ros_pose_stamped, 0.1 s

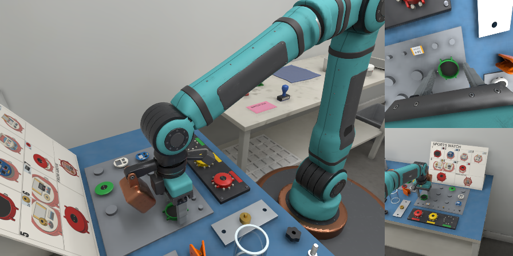R 642 124 827, 0 0 -100, -20 98 0, 66. Camera 707 527 1302, -23 -82 -53, -96 29 -3
pose: {position: {x: 0.6419, y: 0.1239, z: 0.8267}, orientation: {x: 0.100, y: -0.995, z: 0.001, w: 0.001}}
gripper: {position: 0.0665}

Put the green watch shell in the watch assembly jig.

pose: {position: {x: 0.6418, y: 0.1240, z: 0.8266}, orientation: {x: 0.100, y: -0.995, z: 0.000, w: -0.002}}
gripper: {position: 0.0465}
